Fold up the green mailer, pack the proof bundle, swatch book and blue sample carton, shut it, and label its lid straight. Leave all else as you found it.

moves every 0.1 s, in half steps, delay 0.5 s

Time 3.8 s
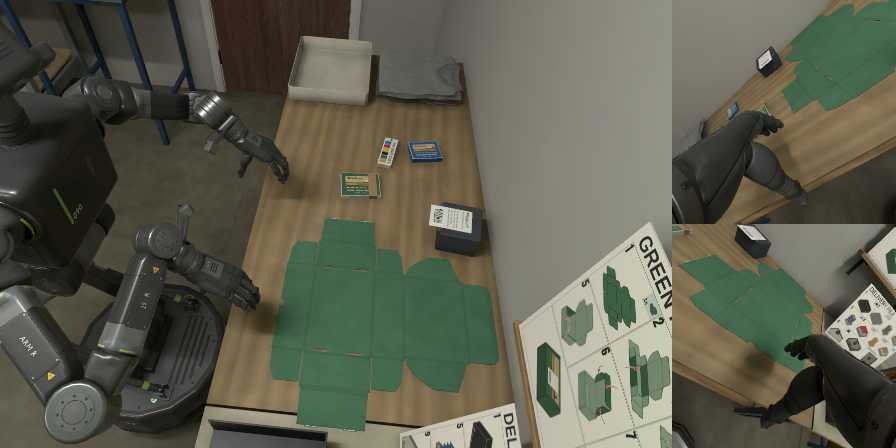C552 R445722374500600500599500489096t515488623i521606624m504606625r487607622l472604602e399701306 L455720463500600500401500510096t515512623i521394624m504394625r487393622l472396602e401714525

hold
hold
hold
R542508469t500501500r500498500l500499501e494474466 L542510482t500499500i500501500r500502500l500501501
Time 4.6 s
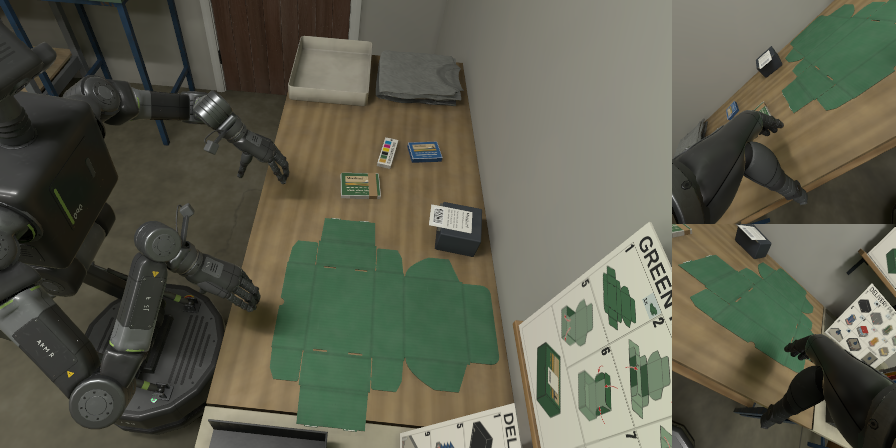C552 R445722375500600500599500490096t515488623i521606624m504606625r487607622l472604602e396718317 L455720463500600500401500510096t515512623i521394624m504394625r487393622l472396602e401714525

R621524417 L620530455501498502500t500501500
R619524418500498500500i500503499 L618528456
R619526418500498500500 L620528455500500500500
R619526418 L621530454
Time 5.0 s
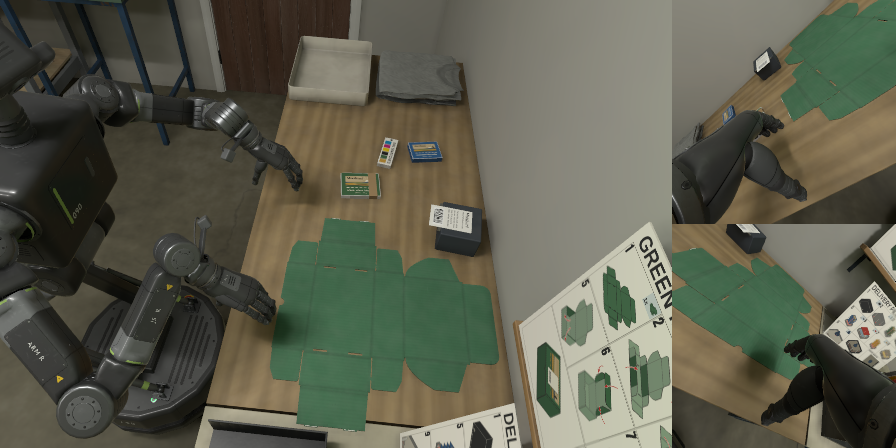C552 R457725366498600500599502490096t515491624i521604625m504605625r488605622l472603603e395713311 L467723458499600500401499511096t515509624i521396625m504395625r488395622l472397603e408715518

R619526421500500500500 L618530453500500500500
R613524423 L614528457500498500500
R606520430500500500500 L605524459
R573514450 L574516473
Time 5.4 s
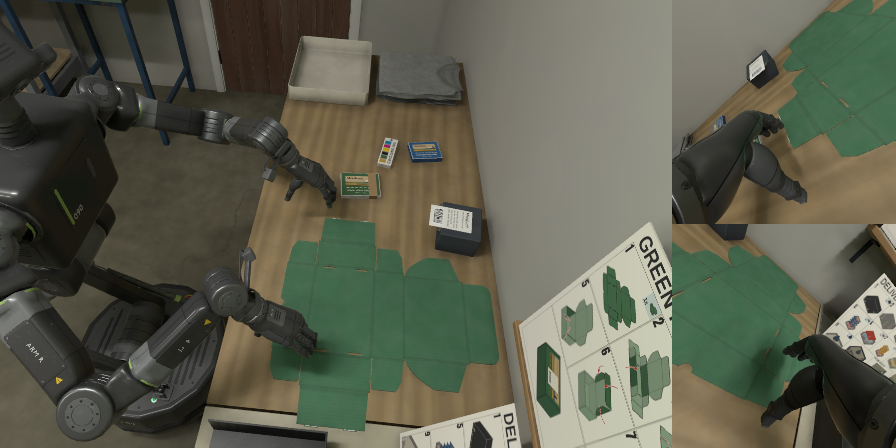C552 R480731351496600500599504490096t515489623i521600626m504605625r488605622l472603603e397710311 L490730449496600500401496510096t515511623i521396624m504396625r488395622l472397603e419714504

R539504474 L538508486
R511500491 L511502498
hold
hold
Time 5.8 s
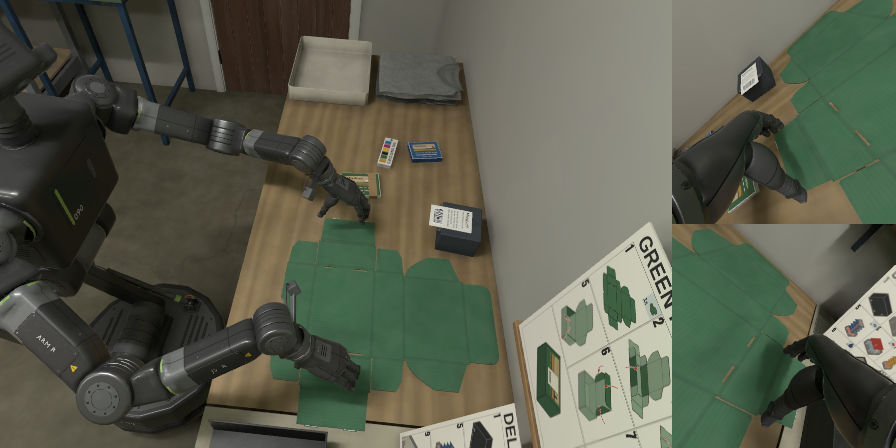C552 R502736336494600501599506491096t515489623i521602626m504604625r488605622l472603603e407704317 L512735440494600500401494510096t515511624i521396624m504396625r488395622l472397603e429708487

R498498501 L498498501500500500500
hold
hold
hold
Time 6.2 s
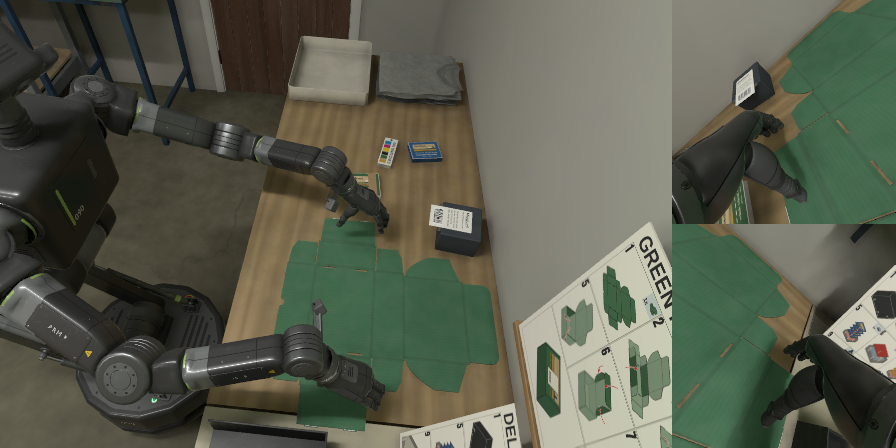C552 R512738329494600501599506491096t515489623i521602625m504604625r488605622l472603603e413699323 L522738436495600501401495509096t515511624i521396624m504396625r488395622l472397603e433702477

hold
R496494501 L495496504
L495494504
R497494503
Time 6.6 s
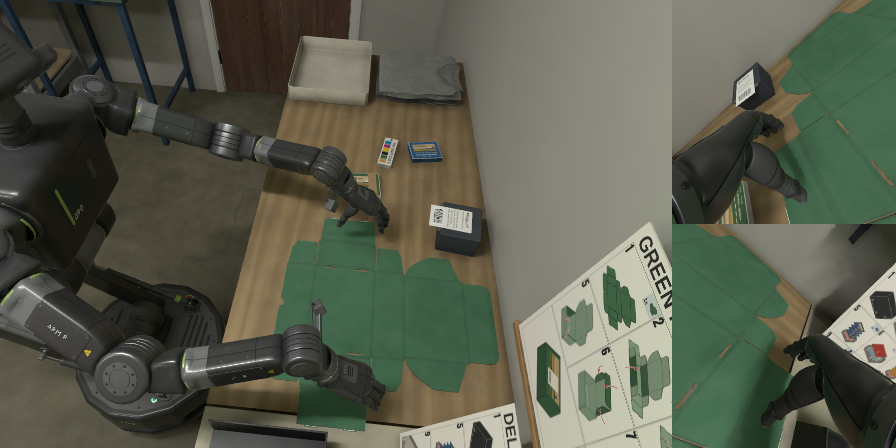C552 R512738329495600501599505491096t515489623i521602625m504604625r488605622l472603603e413699323 L522738436495600501401495509096t515511624i521396624m504396625r488395622l472397603e433702477

R497496503
hold
hold
R500526500 L500526500
R502552499 L502554499
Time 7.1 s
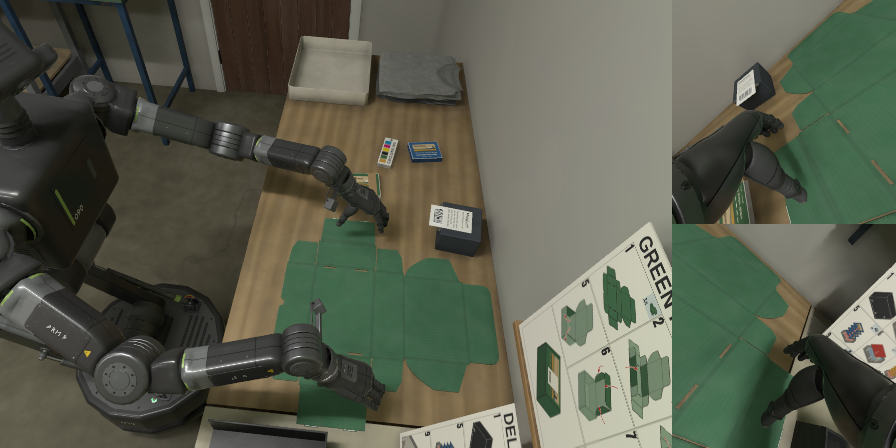C552 R512738329495600501599505491096t515489623i521602625m504604625r488605622l472603603e413699323 L522738437495600501401495509096t515511624i521396624m504396625r488395622l472397603e433703478

R502568499 L502570499
R503556500 L503558500
R498544501 L500542500
R491530502 L493530501
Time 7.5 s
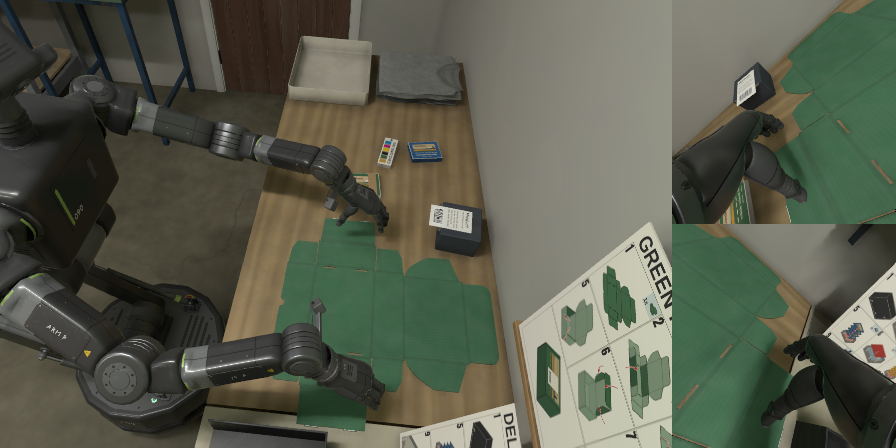C552 R512738329495600501599505491096t515489623i521602625m504604625r488605622l472603603e413699323 L522738437495600501401495509096t515511624i521396624m504396625r488395622l472397603e433702478

R470516508 L470516508
R445512513 L444512514e474538552
R426510519 L428510520
R419508520m501493502 L422508523m500506502
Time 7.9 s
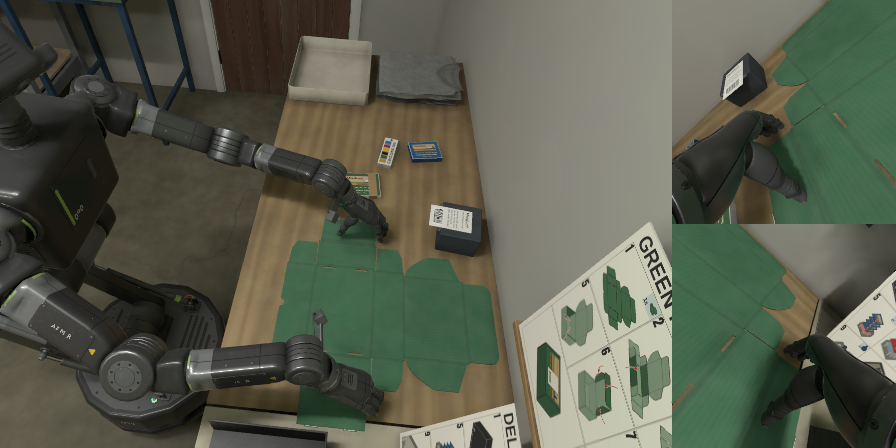C552 R513749329494600501599506491096t515489623i521602625m504604625r488605622l472603603e413702325 L523749436495600501401495509096t515511624i521396624m504396625r488395622l472397603e432706476

R420508521m501492502 L422508523m500508502
R422506520m501491502 L422508523i500501501m500509502
R422508520i500502499m501490502 L423508521m500510502
R421508518m500490502 L422508523i500502501m500510502
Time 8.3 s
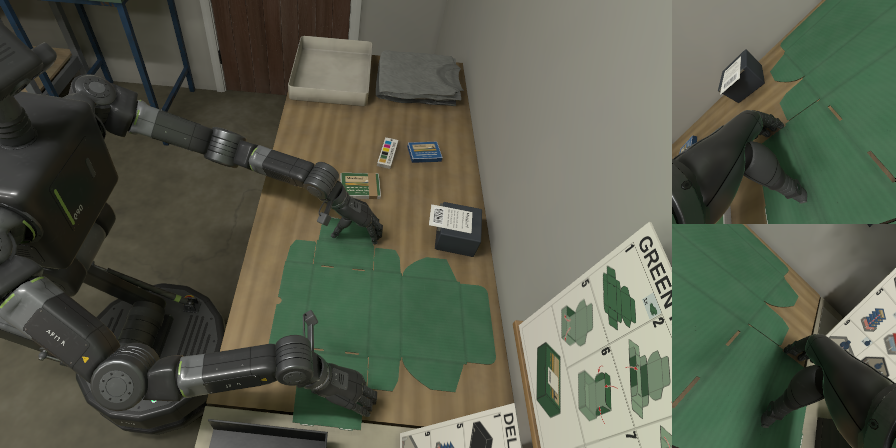C552 R506751331497600500600503491096t515489623i521603625m504610624r488605622l472603603e406709320 L516751438497600500400497509096t515511624i521395624m504390624r488395622l472397603e427712483

R421508518m500490502 L420508521m500510502
R422508520m500490502 L420508521i500503501m500510502
R420508521i501504499m500490502 L420508521
R422508520 L422508523m500509502
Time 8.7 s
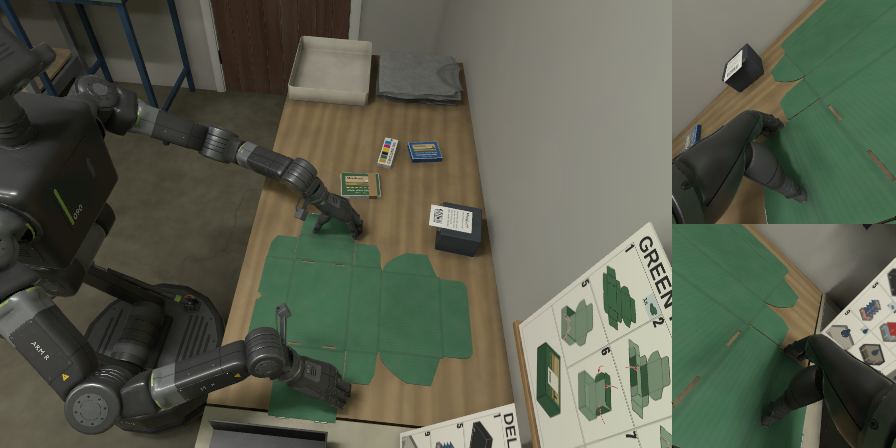C552 R494751334497600500600503491096t515489623i521603625m504608624r488605622l472603603e398713314 L504751441498600500400498510096t515510624i521394624m504391624r488395622l472397603e422717491

R419508520 L422510523e463508545
R419508520i500501500 L422510523m499509501
R419508520i500499500m501491501 L420510521
R422508520 L420510521
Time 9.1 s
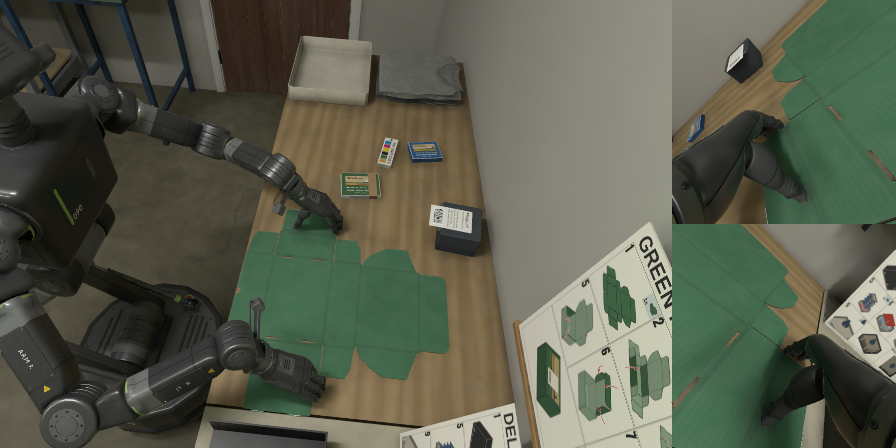C552 R481751337498600500600502491096t515489623i521602625m504605625r488605622l472603603e388717308 L491751444498600500400498510096t515510624i521396625m504395625r488395622l472397603e414722500

R423508521 L422508520
R429508519 L429508519
R448508513m500493502e474494485 L448508513i499501500m500507502
R471508506 L471510509
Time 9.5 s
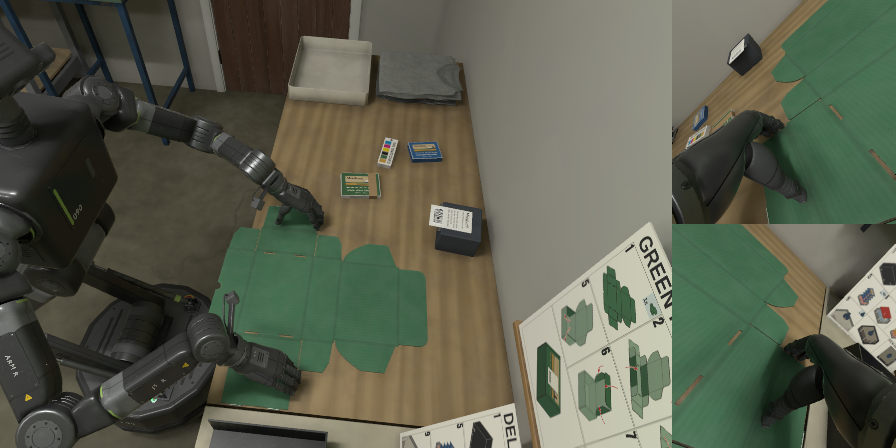C552 R465751341498600500600502491096t515489623i521605624m504604625r488605622l472603603e377719302 L476751448498600500400498510096t515510624i521396625m504396625r488395622l472397603e405725510

Rm500494502
hold
hold
R497510503 L497510503 B499500500
